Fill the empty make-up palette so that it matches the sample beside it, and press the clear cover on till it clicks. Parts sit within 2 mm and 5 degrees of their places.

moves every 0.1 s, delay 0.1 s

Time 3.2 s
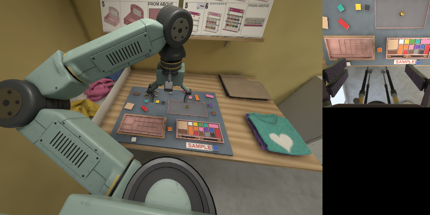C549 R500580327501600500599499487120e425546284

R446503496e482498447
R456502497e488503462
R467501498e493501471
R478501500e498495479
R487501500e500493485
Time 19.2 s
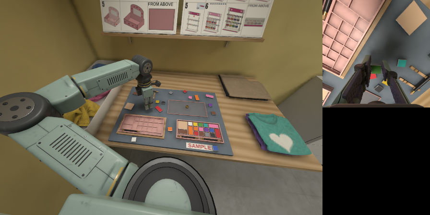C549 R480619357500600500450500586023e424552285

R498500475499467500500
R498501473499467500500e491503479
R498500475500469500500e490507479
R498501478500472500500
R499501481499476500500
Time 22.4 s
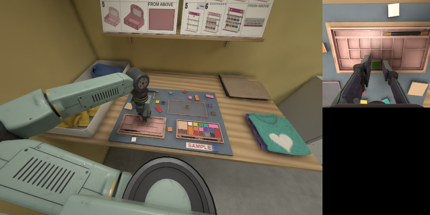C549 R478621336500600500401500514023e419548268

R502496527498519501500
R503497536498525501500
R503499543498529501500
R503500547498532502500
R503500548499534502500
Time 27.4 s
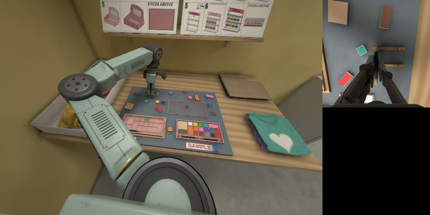C549 R483618383488599496512505599008e441557312

R502500439493500499500
R503500439492500499500
R503500440492500499500
R502500441492500499500
R502500439493500499500
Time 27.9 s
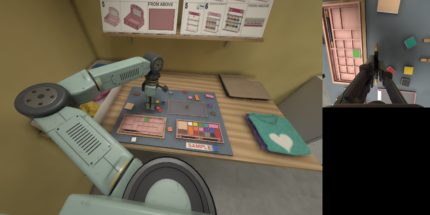C549 R484618348489598484513517598008e427554294

R503500442493500499500
R503501447493500500500
R502502456494500500500
R501503466495500499500
R501504476
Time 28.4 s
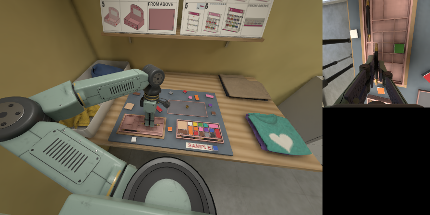C549 R486618324489596476513525596008e422553283

R501505486498500500500
R501507493498500500500
R500508497
R500506499
R500503500
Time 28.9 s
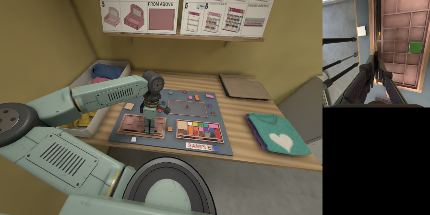C549 R486622319490596473513529595008e421555280

hold
hold
hold
R500503501501500500500
R501506501
R501507500
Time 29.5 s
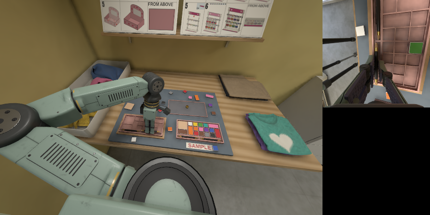C549 R486623319490596473513528595008e420555280

R500505500
R500503500
hold
hold
hold
R500500500500500500510
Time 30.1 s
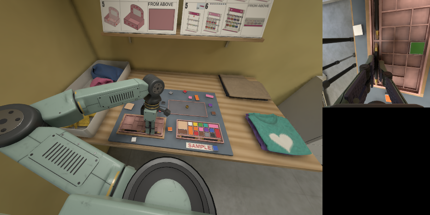C549 R486625319490596474513528595008e420556281

R500500500500500500506
hold
hold
R500495500
R500485500
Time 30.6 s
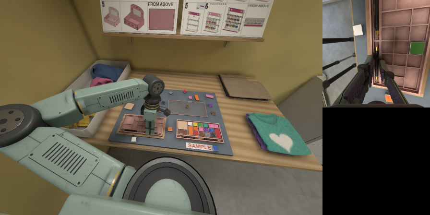C549 R486625319490596474513528595014e420556281

R510483501503498499523
R528490505509495497500
R544498508513492496500
R553501509516490495500
R548503508515491495500
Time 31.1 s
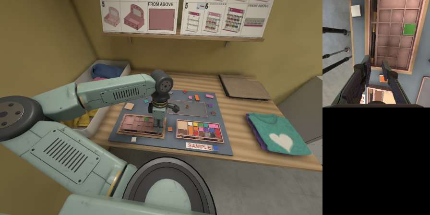C549 R499620321496599486506514599029e423553284

R535505505511494496500
R518506503506497498500
R507507502
R501506500
hold
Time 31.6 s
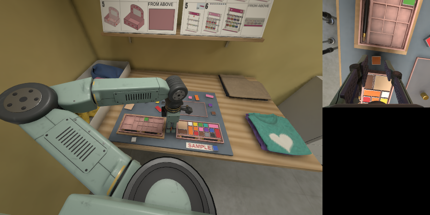C549 R512623323500600500498500600037e428551292

hold
hold
R500504501500499500500
R500507501
R500509501499499500500
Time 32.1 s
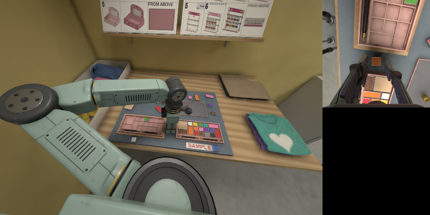C549 R512624324500600500498500600037e427551292

R500508500
R500505500
R500503500
R500502500
hold
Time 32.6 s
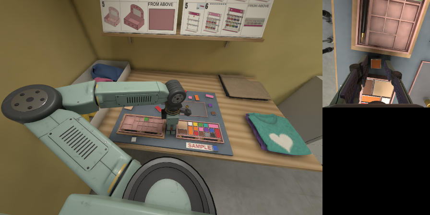C549 R512627324500600499497501600037e428553293

hold
hold
R500500500500500500463
hold
hold
hold
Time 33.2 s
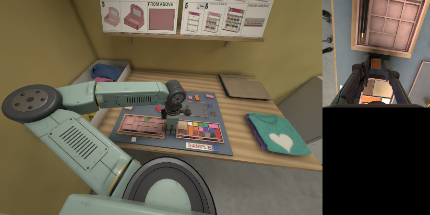C549 R512627324500600499497501600024e428553293

hold
hold
hold
hold
R500495500
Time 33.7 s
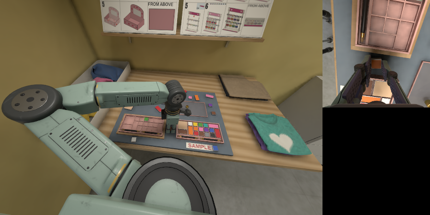C549 R512627324500600499497501600023e428553293

R500485500
R494482502
R483486504500502500500
R468491507500504500500
R454494510500505500500
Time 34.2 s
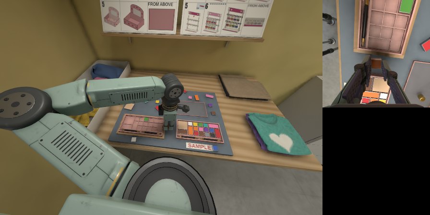C549 R505620325500600500500500600023e424552285

R444496513500505500500
R438498514500506500500
R444500512500506501500
R454502510501505501500
R468504507501504501500
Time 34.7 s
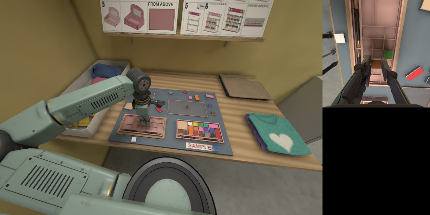C549 R478619331501600500509500600023e416558267

R481506505
R491507503500501501500
R497507501
R500505500
hold
